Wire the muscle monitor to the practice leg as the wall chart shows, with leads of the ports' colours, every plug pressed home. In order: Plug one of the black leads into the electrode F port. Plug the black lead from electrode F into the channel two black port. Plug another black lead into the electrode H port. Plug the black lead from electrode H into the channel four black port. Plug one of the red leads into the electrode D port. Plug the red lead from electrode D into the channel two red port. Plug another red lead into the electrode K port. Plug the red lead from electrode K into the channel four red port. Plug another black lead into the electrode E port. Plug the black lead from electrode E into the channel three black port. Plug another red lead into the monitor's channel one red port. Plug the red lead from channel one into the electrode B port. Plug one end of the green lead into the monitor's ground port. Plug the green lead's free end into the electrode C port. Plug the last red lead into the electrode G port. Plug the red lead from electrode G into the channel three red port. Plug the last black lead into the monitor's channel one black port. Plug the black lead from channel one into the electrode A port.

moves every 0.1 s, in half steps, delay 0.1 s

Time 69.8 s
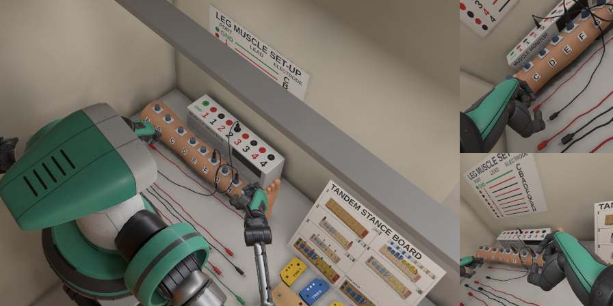C554 R525832453442558558571500570012t518528606i517566608m506543574r490540566l478539559e537800323 L445877523501600499422501437012t517472606i517434607m506457575r490460566l478461560e354813466

L488578503502484502500
L492550501502490502500
L496522502502494500500
hold
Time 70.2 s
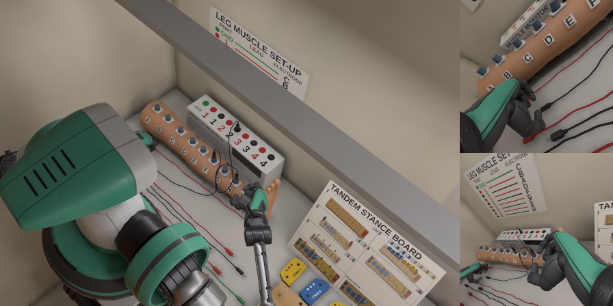C554 R525832453442558558571500570012t518528606i517566608m506543574r490540566l478539559e537800323 L442892524500600500429500429012t517472606i517434607m506457575r490460566l478461560e359820460

hold
hold
L500506500
L500514500
L500524502
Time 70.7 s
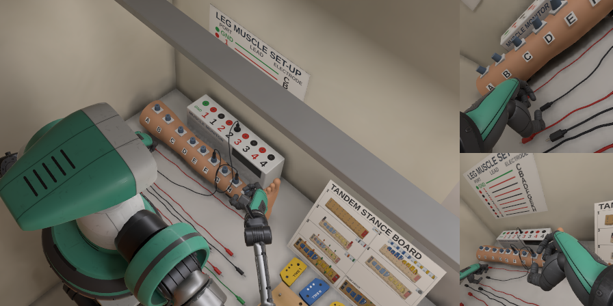C554 R525832453442558558571500570012t518528606i517566608m506543574r490540566l478539559e537800323 L442892524500600500430500429012t517472606i517434607m506457575r490460566l478461560e359821459

L502530502500498500500
L502530502
L502524500t500498500i500502500
L500516500t500496500i500505500
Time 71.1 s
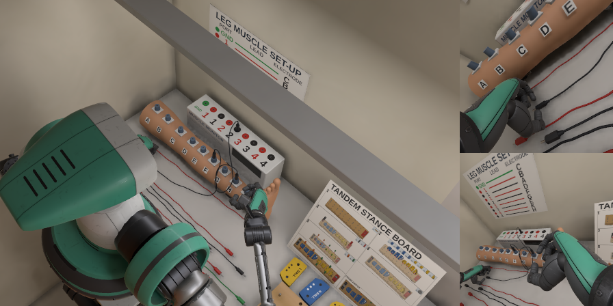C554 R525832453442558558571500570012t518528606i517566608m506543574r490540566l478539559e537800323 L443898524500600500430500428012t517472606i517434607m506457575r490460566l478461560e361823459

L498508500t500496500
Lt500497500i500505500
L500500500t500498500i500505500
Lt500498500i500505500
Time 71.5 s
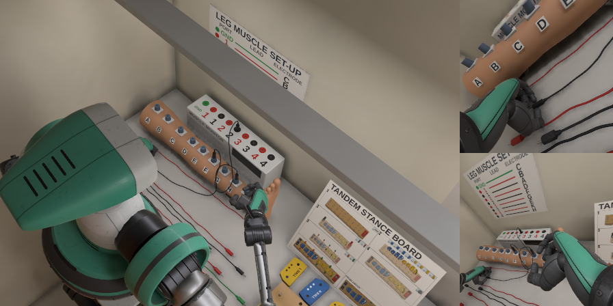C554 R525832453442558558571500570012t518528606i517566608m506543574r490540566l478539559e537800323 L443900524500600500430500428005t517468606i518439608m506457575r490460566l478461560e362824458

Lt500498500i500505500
Lt500501499i500501499
Lt501499498i501502498m500499498r500500498l501500499
L500498500t501496497i501504497m500500497r500500497l501500497
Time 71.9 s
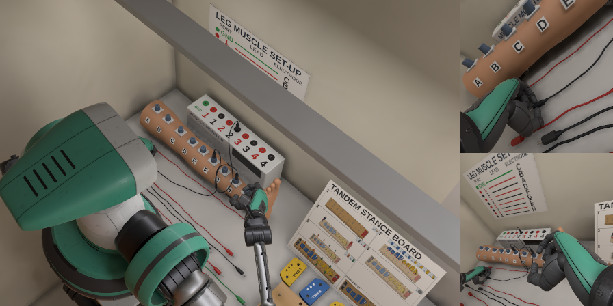C554 R525832453442558558571500570012t518528606i517566608m506543574r490540566l478539559e537800323 L443900524500600500430500428003t517467607i518442608m506457575r490460566l478461560e362824458

R500498502 L500492500498500500500t501495498i501505498m500500497r500500497
R505490509502500498500 L500480500t500495498i500505498m500500497r500500497l501500497
R508482521503500494500 L504468498496502498500t500495498i501506498m500500497r500500497
R506470541503500490500 L513450493489506493500m500500497r500500497l501499498
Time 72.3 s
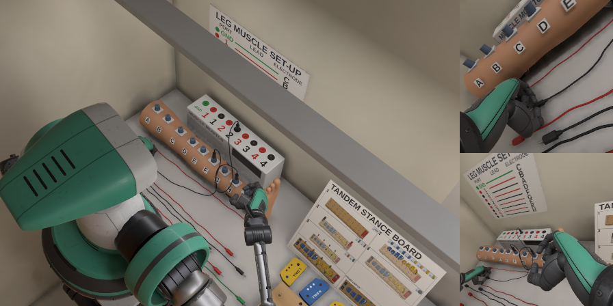C554 R525831454443557558571500570012t518528606i517566608m506543574r490540566l478539559e537801323 L443899524500600499430500428001t518466606i519443607m506457571r490460563l479461556e362823459

R496466560505500486500 L523434486481510488500t500494498m500500497r500500497l500500498
R473478570508500485500 L536422479476514482500i501506497m500500497l500500498
R451496572508502483500 L549420473472516479500m500500497r500499497l500500498
R429516565508502483500 L558422465470516479500
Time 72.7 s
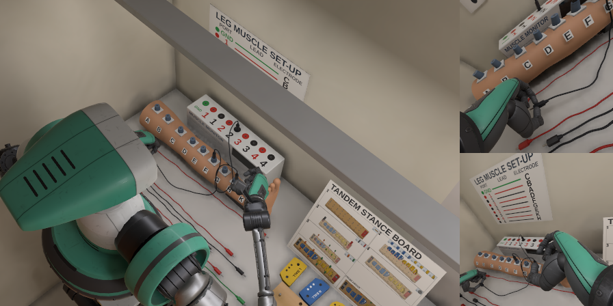C554 R524826464447560560570491571012t518528606i517566608m506543574r490540566l478539559e537811333 L447886521507599489426498433000t518465606i519444608m506457567r490460559l479461554e357817465

R418532554508502483500 L562426462468516477500m500500497l500499499
R413544546508502483500e427572547 L566430458468516477500m500499498r499499499l500499499
R414548542508502483500e420564540 L569436456468516477500
R414552540508502483500e414556536 L573440453468516479500
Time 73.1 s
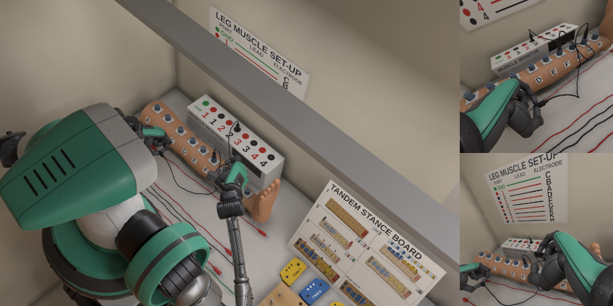C554 R509832477455563563569479569012t518528606i517566608m506543574r490540566l478539559e525827346 L460871513519592467419496442000t517465606i519444608m506456564r490459557l479460552e359814473

R416556540508502483500e409548531 L573446451470516479500m500499499r500499499l500499499
R422558541508502485500e411540530 L571452451470516477500
R432554540508502485500 L567462452472514479500
R451542529505500488500 L552478459477510484500
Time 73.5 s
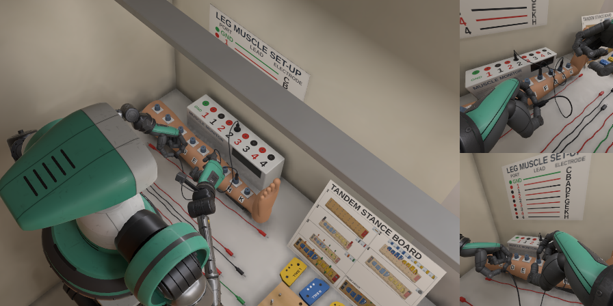C554 R492843485463565567566468567012t518528606i517566608m506543574r490540566l478539559e508837354 L475860502527580446412497452001t517465606i519444608m506455563r490458556l478459551e366818477

R470526519503500492500 L535488471487508489500
R487514509 L517496486
L506498497498500498500
hold
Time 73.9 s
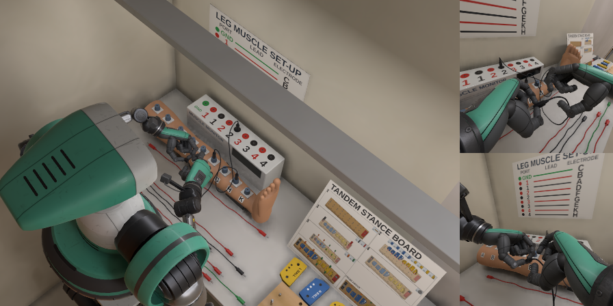C554 R485849490467565569564462567012t518528606i517566608m506543574r490540566l478539559e498840357 L483856495530571436409500458001t517465606i519444608m506455562r490458556l478459551e372822477

hold
hold
hold
R502498500
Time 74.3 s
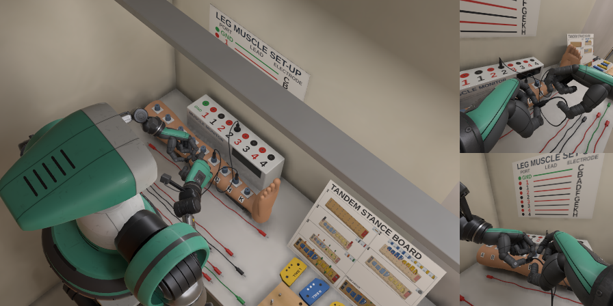C554 R485850490468565569564462566012t518528606i517566608m506543574r490540566l478539559e498840357 L483856495530571436409500457001t517465606i519444608m506455562r490458556l478459551e372822477

hold
hold
hold
R500502504500502500500
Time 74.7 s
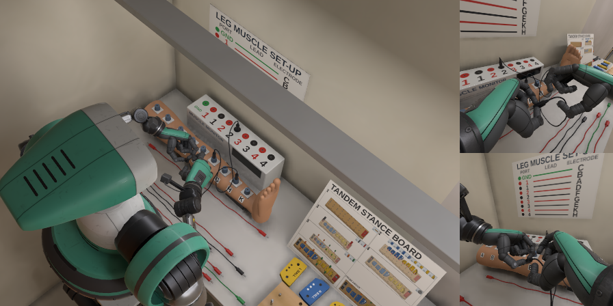C554 R485849490467565569564462566012t518528606i517566608m506543574r490540566l478539559e498840357 L483856496530571436410500457001t517465606i519444608m506455562r490458556l478459551e372822477

R497506510500506498500 Lt501492497i501508496r500499500
R492510517500508498500 Li501509495
R490514523500508498500 Li502509495
R490516523 Lt501491496
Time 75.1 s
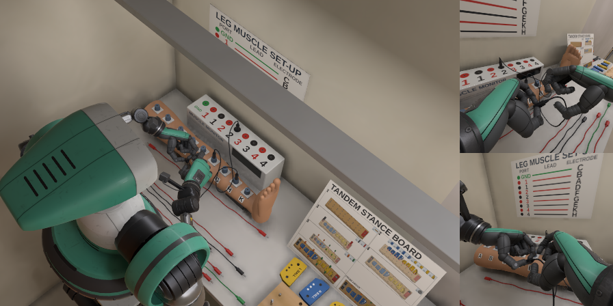C554 R485851492470565570566461564012t518528606i517566608m506543574r490540566l478539559e494841359 L483856495530571436410500457001t518465606i518444608m506455562r490457556l478459551e372822477

R490518521t500502500i500497500
R494514516t500505500i501495500
R497508510i501495500
R500502504i501495500
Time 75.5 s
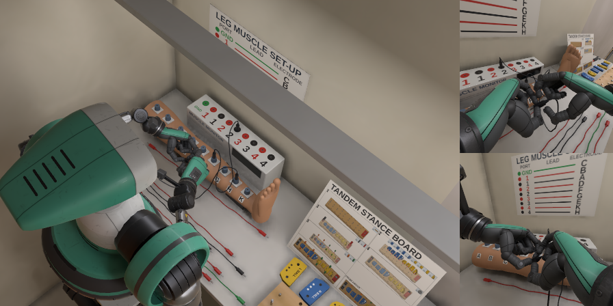C554 R483854496472565570567461563009t518530606i518564608m506543573r490540566l478539559e490842362 L483856496530571436410500457001t518465606i519444608m506455562r490457556l478459551e372822477

Ri500495500
Rt500496500i500495500
Rt500496500i500495500 Lt501494497i501507496
R500500502i501495500 L500498498t500498499i500503499
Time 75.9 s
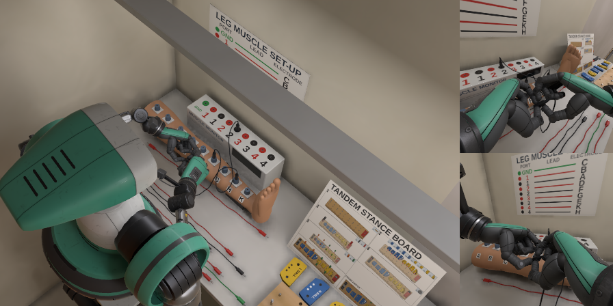C554 R483854497472565570567461563004t518532606i518559608m506543573r490540566l478539559e489842363 L483856496530571436410500457001t518465606i519444608m506455562r490457556l478459551e372822477

Ri501495499 L500496498t500501500i500499500
R498498500i501494499 Lt500501500i500498500
R498500500 L502496502t500502500i500497500
Ri499500500 L497488510t500503501i500497500
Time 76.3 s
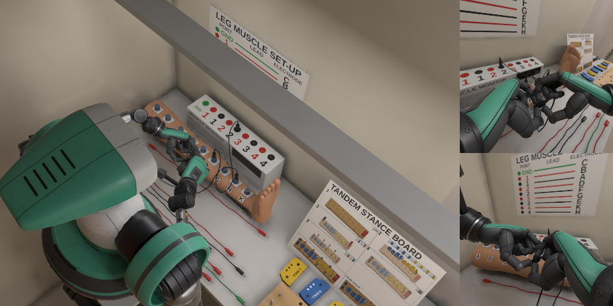C554 R483854497472565570567461563005t517529606i519554608m506543574r490540566l478539559e489842363 L482856495530571436410500457002t518466607i519443608m506455562r490457556l478459551e372822476

Rt500504499i500498498r500500499 L492478519t500506499i499492499m500501502r500501501l500501501
Rt500508497i501495496m500500497r500500497l501500497 L488472525t500507500i499491499m500501506r500502504l501502503
Rt501509496i502493495 L488476525t500503499i498494499r500501503l501502505
R500498500t501508496i502491495m500500497r500500497 L492484515t500499500i499499500m500500506r500501506
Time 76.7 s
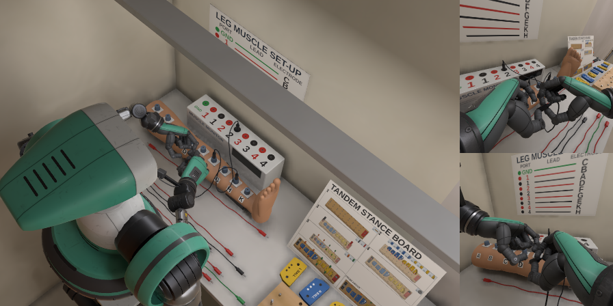C554 R483854497472565570567461563002t518531606i519554608m506544573r490540565l479539559e489842363 L481852498530571436410500457012t517472607i519435608m506456565r490458558l478460552e372821478

Rt500507496m500500497r500500497l501500498 Lm500500506r500501505
Rt500507496i499489494m500500497l500500498 Lr500501505l500500502
Ri498489494m500500497r500500497l500500498 L500500500m500500503r500500502
Rt501507496m500500497r500500497l500500498 Lr500500502l500500502
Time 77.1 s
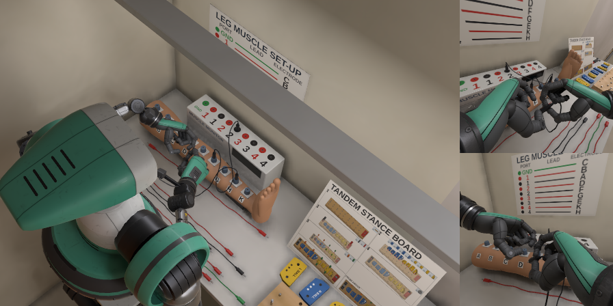C554 R483854497472565570567461563000t518534606i523554609m506544569r490540561l479539555e489842363 L480850500530571436410500457012t518472607i518434608m506456573r490460564l479461556e371820479

hold
Rt501508496i501488493m500500497r500501498l500501498 Ll500500502
hold
hold
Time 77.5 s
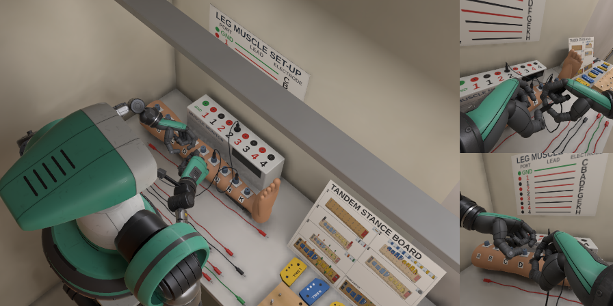C554 R483854497472565570567461563001t518533607i519555609m506544566r491540558l479540553e489842363 L480851501530571436410500457011t517471607i518434608m506456574r490460566l478461559e371820479

Rm500501498r499501499l500501499
hold
hold
Rt501509495r500501499l500501499
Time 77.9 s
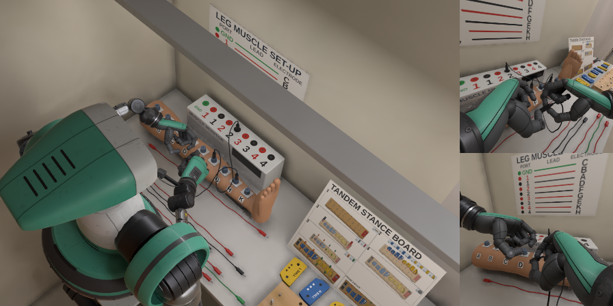C554 R483854497472565570567461563001t518533607i518555609m506545563r490541557l478541552e489842363 L480851501530571436410500457011t517471607i518434608m506456574r490460566l478461559e371820479

hold
R502498500t501512493i503484490r500501500 L498500500
R512492503496504500500t502519488i505479484m500500501l501499501 L492502503504500500500
R529486509490508497500t503521486i506477482r500501500l501500500 L481506506512500501500
